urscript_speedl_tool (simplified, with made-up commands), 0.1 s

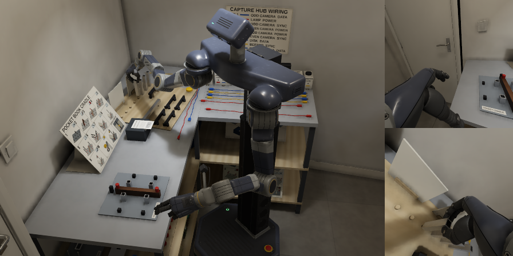R -419 1111 2026, 8 97 25, -94 0 34, 15, tips 15 31 124, 24 61 125, 6 61 125, -10 41 57, -21 41 52. L -136 1062 929, -45 80 38, 86 28 43, 96, tips 15 12 123, 23 -106 124, 6 -106 125, -10 -40 66, -21 -39 60. Base. Camera 1260, -3 60 80, 100 5 0

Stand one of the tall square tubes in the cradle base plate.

right: speedl(in_tool([0.186, -0.081, -0.101, 0.00, 0.00, 0.00]), a=5)
right: rq_move(255)
right: set_thumb([0.000, 0.000, 0.000])
right: set_index([0.000, 0.000, 0.000])
right: set_middle([0.000, 0.000, 0.000])
right: set_ring([0.000, 0.000, 0.000])
right: set_little([0.000, 0.000, 0.000])
left: speedl(in_tool([0.000, 0.000, 0.000, 0.00, 0.00, 0.00]), a=5)
left: rq_move(0)
left: set_thumb([0.000, 0.000, 0.000])
left: set_index([0.000, 0.000, 0.000])
left: set_middle([0.000, 0.000, 0.000])
left: set_ring([0.000, 0.000, 0.000])
left: set_little([0.000, 0.000, 0.000])
set_base([0.000, 0.000, 0.00])
